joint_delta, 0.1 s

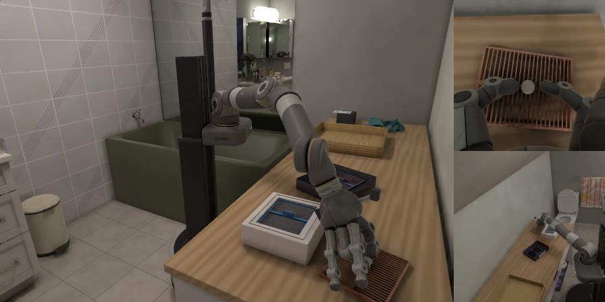R joints 46 74 -40 45 59 53 10, 566 -751 33, 50 -35 -79, -48 -87 8, 34, tips 0 -30 158, 30 125 157, 0 27 160, -30 124 157. Torso joints 685. Base. Camera 380 -1366 509, -22 92 -33, 97 22 -3

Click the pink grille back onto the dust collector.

R497513490499522496491501t500500501i500500500m500500500r500500501 T501 B500500500
